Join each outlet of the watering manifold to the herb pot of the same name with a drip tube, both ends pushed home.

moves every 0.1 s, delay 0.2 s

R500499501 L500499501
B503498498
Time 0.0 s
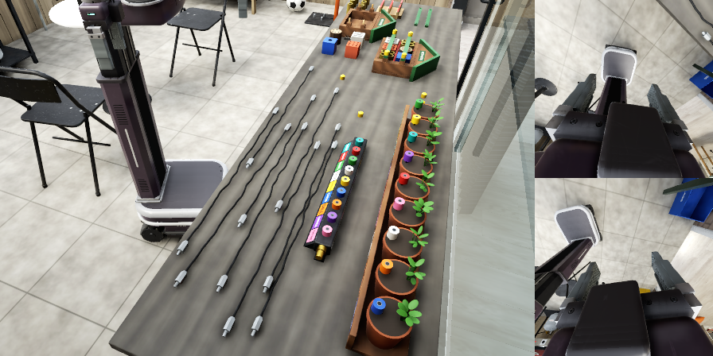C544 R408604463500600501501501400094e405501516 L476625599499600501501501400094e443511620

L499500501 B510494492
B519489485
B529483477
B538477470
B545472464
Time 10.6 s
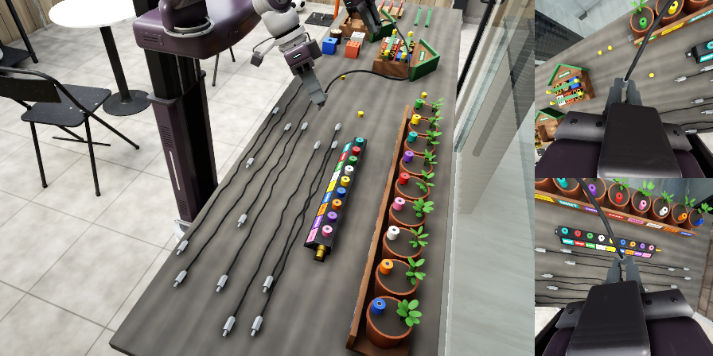C544 R529618439547584475494475403012e468513480 L582617536552585488429536440012e513513565

R530519520506494494500 L537518463486505503500
R529521520506494494500 L536519464487505503500
R528525519506494494500 L535521465488504503500
R526531518506495494500 L533523468487503502500
R519535514505497495500 L526523475488502501500
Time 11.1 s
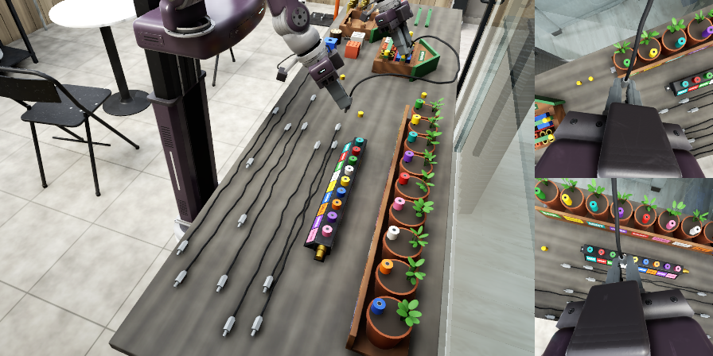C544 R545627449559580490500488401012e476522477 L602627517546582464423516438012e532526559

R513536510504499495500 L518521483490501500500
R506537507503500495500 L509519490493500499500
R502538504503501495500e513536491 L504518495494499499500e502517499
R500538502503502496500 L501518498494498499500
R500538501502502496500 L501518500495498499500
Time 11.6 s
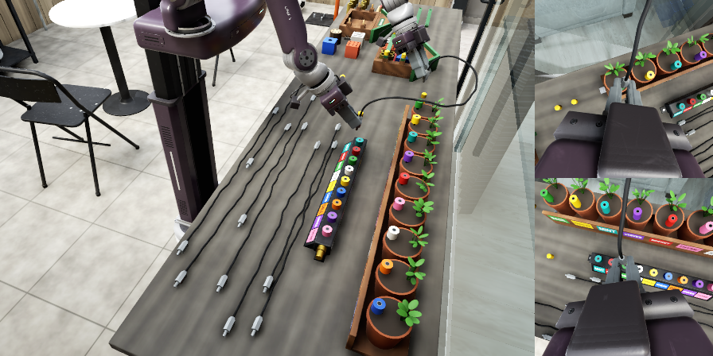C544 R554646455566575498502496400012e484540474 L613639507544575450422504437012e544544555

R499534500502502496500 L500516500496498499500
R498528501501502497500e509526493 L499512500497498499500
R497517501 L498506501498499499500
hold
R498500501500500500500 L499499501
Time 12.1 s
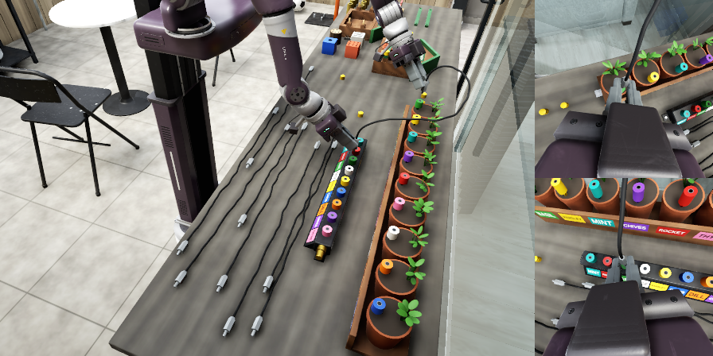C544 R555663455570571499498500400012e490557470 L614647506546570446424500434012e545553556

hold
hold
hold
hold
hold
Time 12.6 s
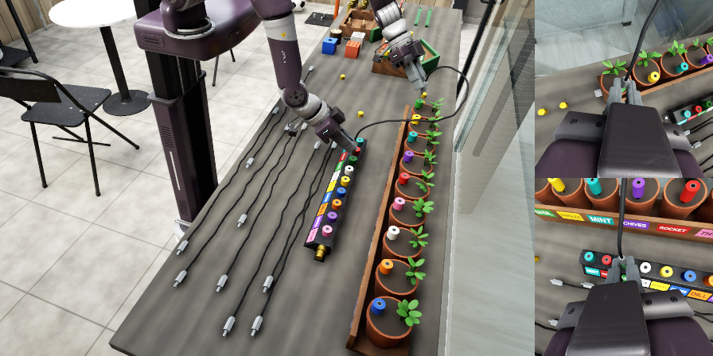C544 R554664455570571498498500400012e490558469 L614647506547570446424500434012e545554556

hold
R501504501 L499505501
R502509502 L500512501
R502510501 L500513501
R500508501 L500509501
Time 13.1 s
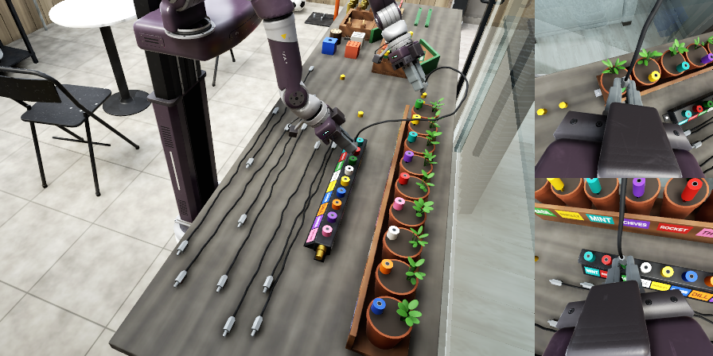C544 R555665455570571499498500400012e491559469 L614649506546570446424500435012e545555556

R499506500 L499507501
R498506501 L498506501
L498503500
R499501501
L499501501500500501500
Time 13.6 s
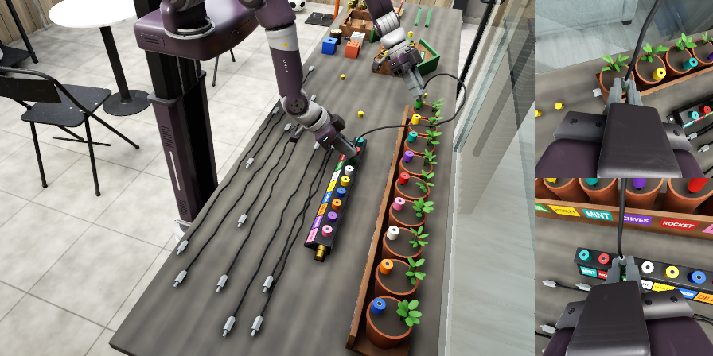C544 R555669455571571498498500400012e492563469 L614653506547570446424500435012e546560555

hold
hold
R499503501 L499504501
R499506501 L499507501
R499508501 L498509501
